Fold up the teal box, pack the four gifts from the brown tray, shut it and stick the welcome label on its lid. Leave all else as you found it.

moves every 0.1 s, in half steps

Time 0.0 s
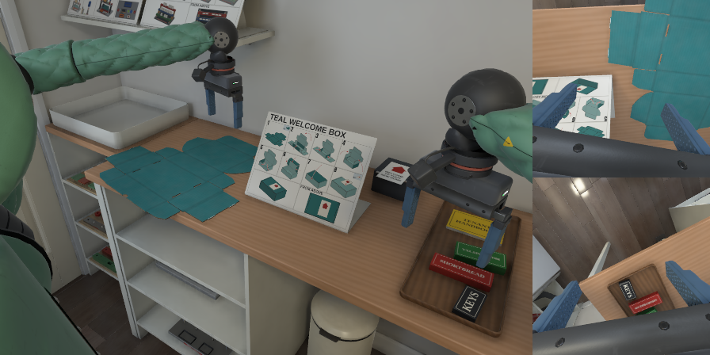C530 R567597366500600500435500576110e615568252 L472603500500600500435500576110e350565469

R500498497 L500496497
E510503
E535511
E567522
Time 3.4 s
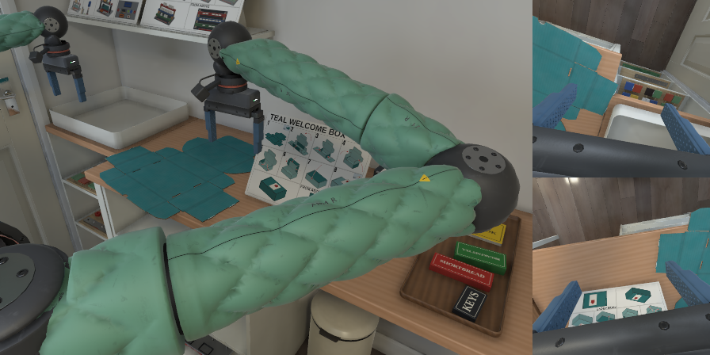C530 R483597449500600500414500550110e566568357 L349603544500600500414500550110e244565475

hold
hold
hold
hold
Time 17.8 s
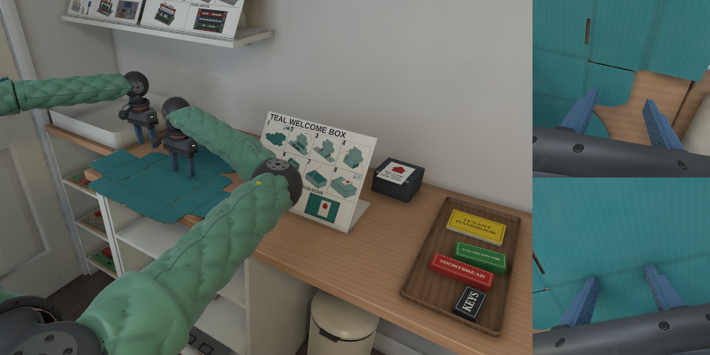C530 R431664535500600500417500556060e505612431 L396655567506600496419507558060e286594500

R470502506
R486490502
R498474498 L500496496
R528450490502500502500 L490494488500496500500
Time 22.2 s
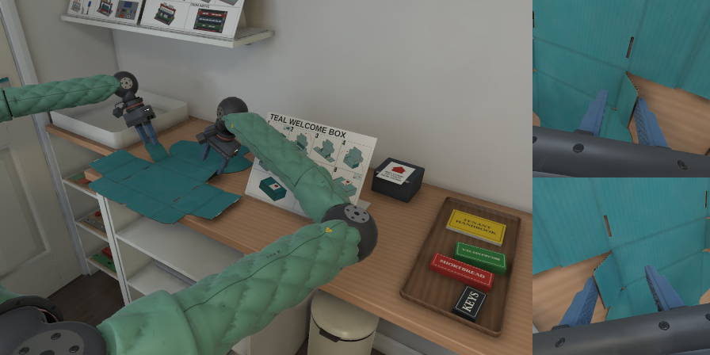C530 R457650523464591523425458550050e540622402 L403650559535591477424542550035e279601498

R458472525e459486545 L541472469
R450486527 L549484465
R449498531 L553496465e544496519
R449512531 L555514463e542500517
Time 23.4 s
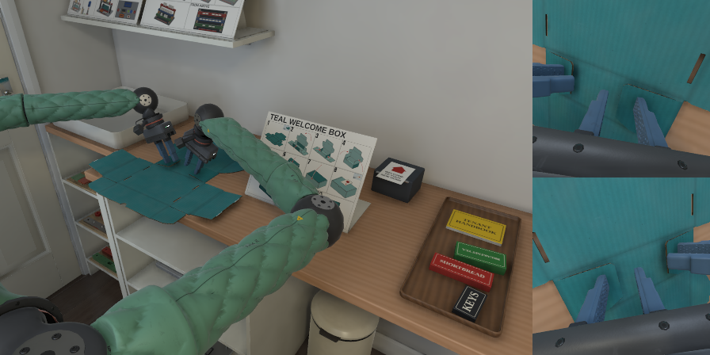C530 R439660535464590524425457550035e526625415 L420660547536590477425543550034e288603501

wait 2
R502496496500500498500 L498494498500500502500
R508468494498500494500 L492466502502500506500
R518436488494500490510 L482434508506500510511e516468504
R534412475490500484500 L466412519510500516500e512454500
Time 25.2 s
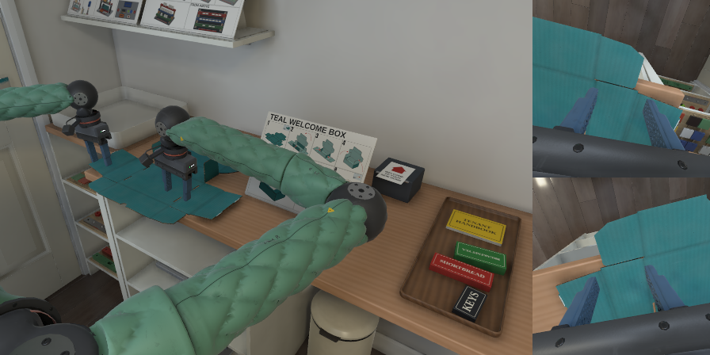C530 R438652479493600505417491555060e542609400 L369652524507600496417508555060e248599478

R492518480 L490518482
L500498496500500502500
L502496496
hold
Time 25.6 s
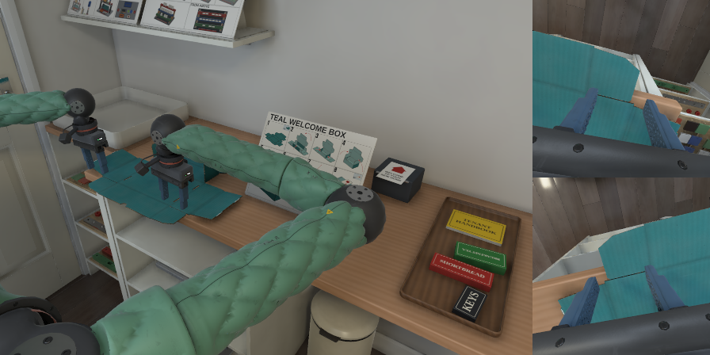C530 R437655477494600504417493555060e542610401 L367655522506600496417507555060e247600477

hold
R498496496
L500496496
hold
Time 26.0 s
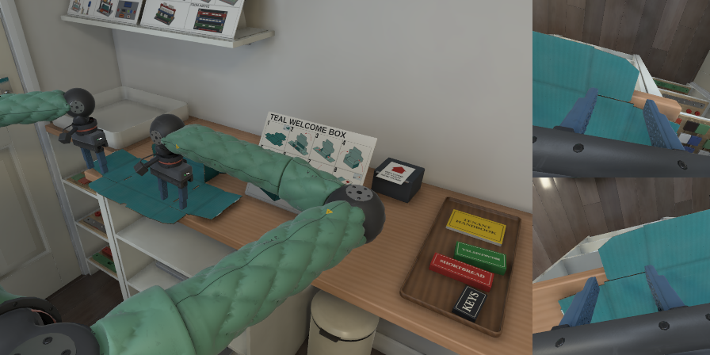C530 R436654476494600504417493555060e542610401 L367655522506600496417507555060e247600477

hold
hold
R504520498502500502500 L508518498500500498500
R506540500 L512540498498500496500
R506546500e502530498 L512544498
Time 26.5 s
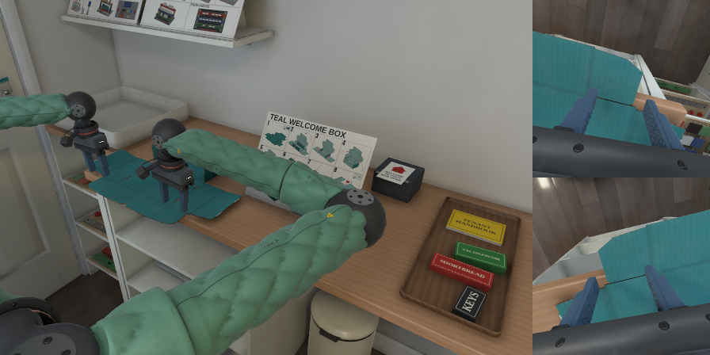C530 R437659476493600505417492555060e542613400 L368659522507600495417508555060e247601478

R502532500500500502500e500518500 L506532498
R498520498 L502518496
R496512498 L502510494
R494504500 L506502492
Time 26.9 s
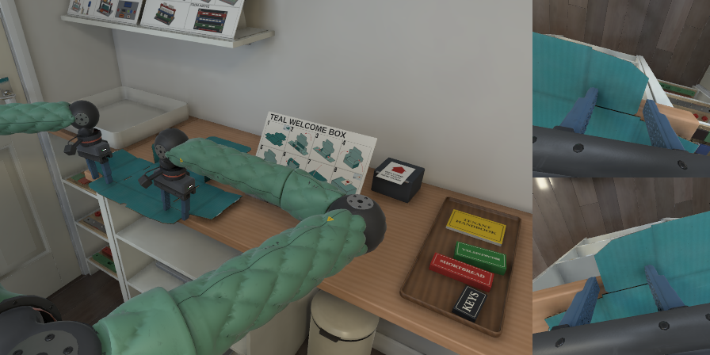C530 R437664477492600504417491555060e542615400 L369664522507600495417509555060e248602478

R492500504 L510500492
R492500504500500498500 L512498492502500502500
R492498504498500496500 L510498492502500504500
R494488502496500492500 L508488494506500510500
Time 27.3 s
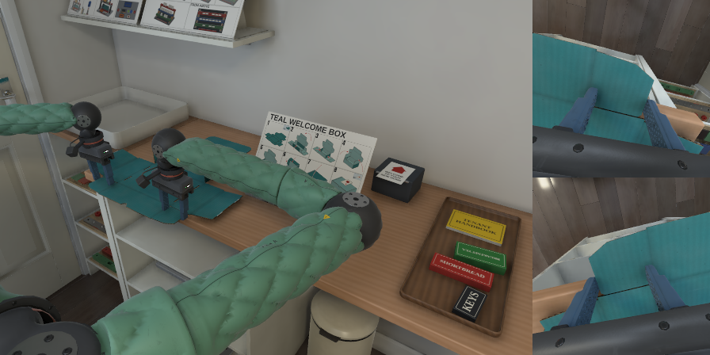C530 R436664478494600503417494555062e541614402 L371665521506600496417507555061e249602479

R494476502494500488500 L508476494508502514500
R490466502490500482500 L510464492512502518500e536474525
R486460504488500478500 L514460488512500520500
R480458508488500480500 L520458484512500520500
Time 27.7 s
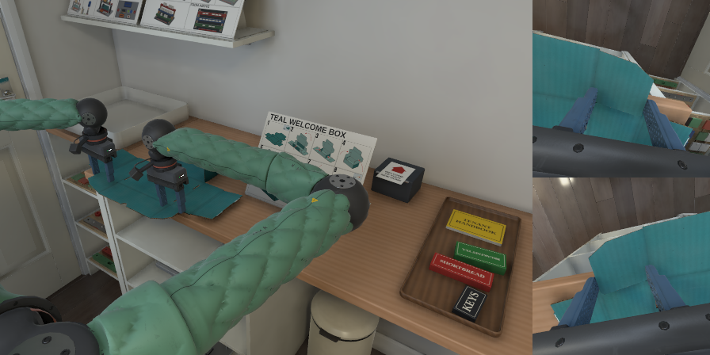C530 R435659479507600495417508555061e534607409 L371659521493600505417492555061e254597483

R478462510492500486500e453448539 L524462484508500514500
R490474502502500504500e490472506 L512474492498500496500
R508490494514500522500e539514465 L494492502486500476500
R522518484521500534500 L480516510479500468500
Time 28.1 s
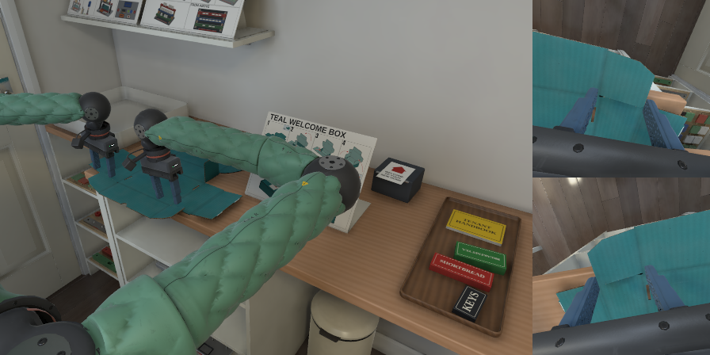C530 R433655479507600495417508555060e533601410 L373655520494600504417493555060e255596483

R526534482523500536500 L478532512479500466500
R518536488523500534500 L486534506479500466500
R504524496523500534500 L496524500479500466500
R492500502521500534500 L504500494479500466500
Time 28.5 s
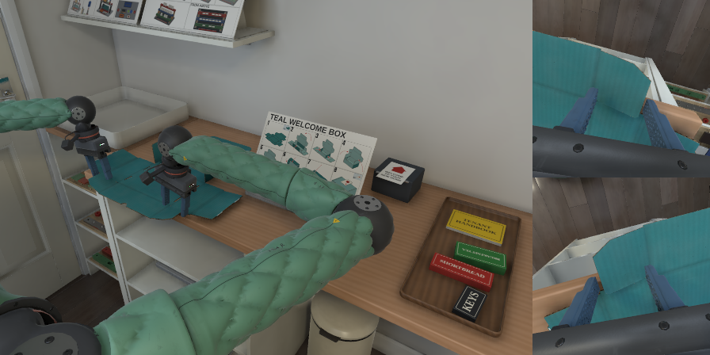C530 R436661477483598512419479554060e546615395 L370661521517598489418520554060e245603476

R490478504521500532495 L510478492479500468495
R488460506516500526500 L514458488484500474500
R486452506510500518484 L518450488490500482485e500492500
R478450510506500510500 L524450484
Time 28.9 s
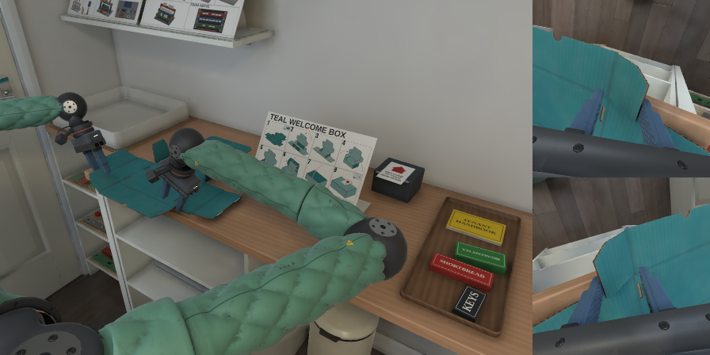C530 R434655479466591523424459551045e550621389 L372655520534591477424541550045e242604473

R470454516502500504490 L530454480498500496490
R462464523 L538462473
R458474525 L542474471
R452488527 L549486467
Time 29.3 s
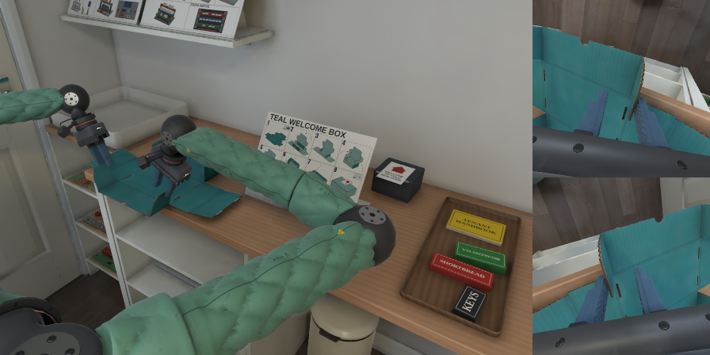C530 R427648484465591523425458550035e545618396 L379648515535591476425543550035e245602476

R448498529e459496549 L555498463
R447512531 L555512461
R452522529 L549524467
R458534523 L542534471
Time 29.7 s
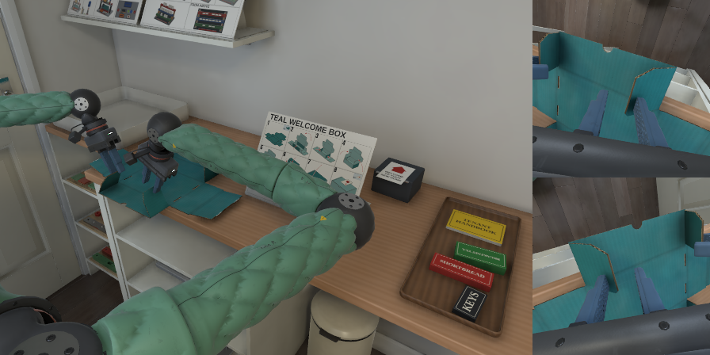C530 R416650491465591523425458551035e537617405 L390650508535591476424542550035e251601481

R466542517 L534542475500500500500e530506523
R482544508 L518542486e520506516
R498538500 L506536494e508508508
R504522496 L498522498
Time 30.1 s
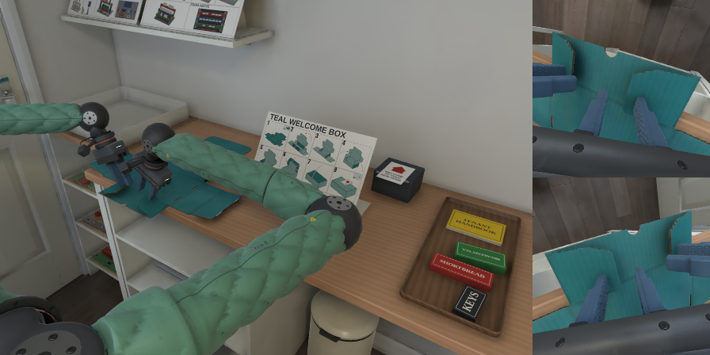C530 R412659493465591523425458550035e534622408 L394659506535591476424542550035e254602483

hold
hold
hold
R502494496 L498494500
